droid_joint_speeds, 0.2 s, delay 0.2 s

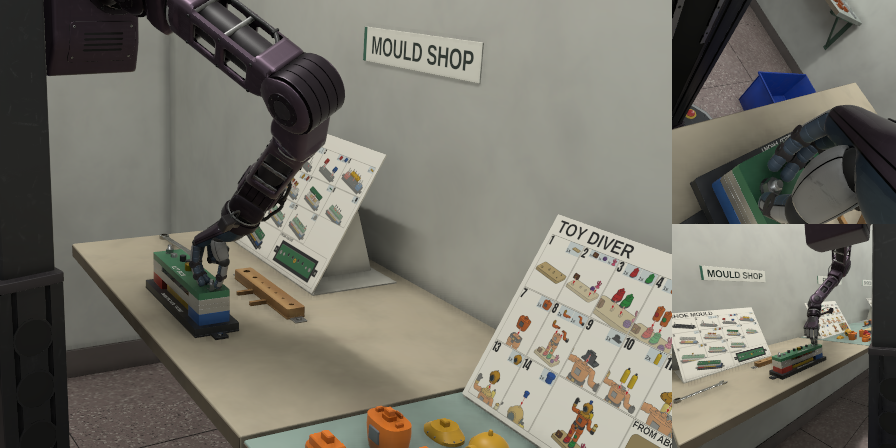R joints 29 64 -93 113 74 -27 -63, 195 -158 87, 0 -1 -100, -20 98 -1, 16, tips 13 25 104, 20 54 105, 5 54 105, -8 34 55, -18 33 49. Torso joints 852. Base. Camera -674 -1326 594, 68 68 -27, 72 -70 4

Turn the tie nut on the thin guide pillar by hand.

[0.00, 0.00, 0.00, 0.00, 0.00, 0.00, 0.00, 0.90, 0.000, -0.009, 0.003, 0.000, -0.023, 0.003, 0.000, -0.012, 0.003, 0.000, 0.000, 0.000, 0.000, 0.000, 0.000, 0.000, 0.000, 0.000, 0.00]
